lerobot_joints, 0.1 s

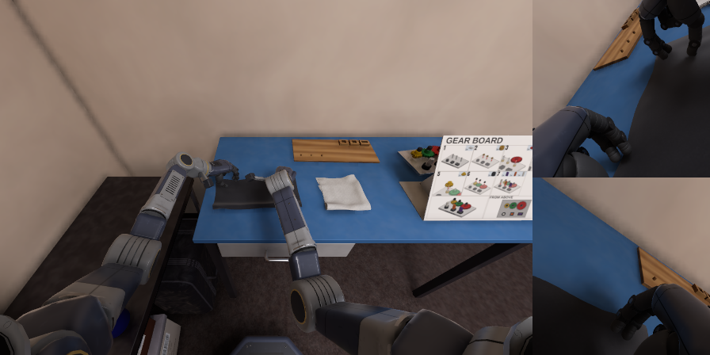R joints -34 40 24 58 -40 -52 34, 668 -55 860, 20 -4 -98, 95 -22 21, 31, tips 14 24 124, 24 70 126, 6 70 125, -10 40 66, -21 39 59. L joints 18 52 -31 39 66 -57 -61, 687 152 860, 14 -16 -98, -65 73 -21, 29, tips 14 -25 124, 24 -70 125, 6 -70 125, -9 -40 66, -21 -39 60. Torso joints 616. Base. Head 0 46. Camera 114 1 1478, 70 0 -72, 0 -100 0
{"right_j1.pos": -34.3, "right_j2.pos": 39.6, "right_j3.pos": 24.4, "right_j4.pos": 58.4, "right_j5.pos": -40.1, "right_j6.pos": -51.8, "right_j7.pos": 34.2, "right_grip.pos": 33, "right_thumb_x.pos": 14.4, "right_thumb_y.pos": 23.6, "right_thumb_z.pos": 123.8, "right_index_x.pos": 23.9, "right_index_y.pos": 69.9, "right_index_z.pos": 125.5, "right_middle_x.pos": 6.1, "right_middle_y.pos": 70.0, "right_middle_z.pos": 125.0, "right_ring_x.pos": -9.8, "right_ring_y.pos": 40.3, "right_ring_z.pos": 65.8, "right_little_x.pos": -21.3, "right_little_y.pos": 39.3, "right_little_z.pos": 59.2, "left_j1.pos": 17.8, "left_j2.pos": 52.1, "left_j3.pos": -30.9, "left_j4.pos": 38.8, "left_j5.pos": 65.5, "left_j6.pos": -56.6, "left_j7.pos": -61.2, "left_grip.pos": 31, "left_thumb_x.pos": 14.4, "left_thumb_y.pos": -25.5, "left_thumb_z.pos": 123.9, "left_index_x.pos": 23.8, "left_index_y.pos": -69.6, "left_index_z.pos": 124.9, "left_middle_x.pos": 6.0, "left_middle_y.pos": -70.2, "left_middle_z.pos": 125.1, "left_ring_x.pos": -9.5, "left_ring_y.pos": -40.0, "left_ring_z.pos": 66.1, "left_little_x.pos": -21.2, "left_little_y.pos": -39.0, "left_little_z.pos": 59.6, "t1.pos": 615.9, "forward.pos": 0.0, "left.pos": 0.0, "turn_left.pos": 0.0, "pan.pos": 0.1, "tilt.pos": 45.8}

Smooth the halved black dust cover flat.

{"right_j1.pos": -32.4, "right_j2.pos": 40.2, "right_j3.pos": 24.0, "right_j4.pos": 56.8, "right_j5.pos": -36.0, "right_j6.pos": -49.0, "right_j7.pos": 28.4, "right_grip.pos": 33, "right_thumb_x.pos": 14.8, "right_thumb_y.pos": 22.7, "right_thumb_z.pos": 124.1, "right_index_x.pos": 24.2, "right_index_y.pos": 69.6, "right_index_z.pos": 125.7, "right_middle_x.pos": 6.1, "right_middle_y.pos": 69.8, "right_middle_z.pos": 125.1, "right_ring_x.pos": -9.8, "right_ring_y.pos": 40.2, "right_ring_z.pos": 65.8, "right_little_x.pos": -20.9, "right_little_y.pos": 39.3, "right_little_z.pos": 58.8, "left_j1.pos": 20.9, "left_j2.pos": 46.9, "left_j3.pos": -32.4, "left_j4.pos": 47.8, "left_j5.pos": 60.6, "left_j6.pos": -55.5, "left_j7.pos": -53.6, "left_grip.pos": 34, "left_thumb_x.pos": 15.0, "left_thumb_y.pos": -23.3, "left_thumb_z.pos": 124.4, "left_index_x.pos": 23.7, "left_index_y.pos": -69.7, "left_index_z.pos": 124.9, "left_middle_x.pos": 5.9, "left_middle_y.pos": -70.5, "left_middle_z.pos": 125.1, "left_ring_x.pos": -9.5, "left_ring_y.pos": -40.0, "left_ring_z.pos": 66.2, "left_little_x.pos": -21.0, "left_little_y.pos": -39.0, "left_little_z.pos": 59.1, "t1.pos": 615.5, "forward.pos": 0.0, "left.pos": 0.0, "turn_left.pos": 0.0, "pan.pos": 0.2, "tilt.pos": 45.8}
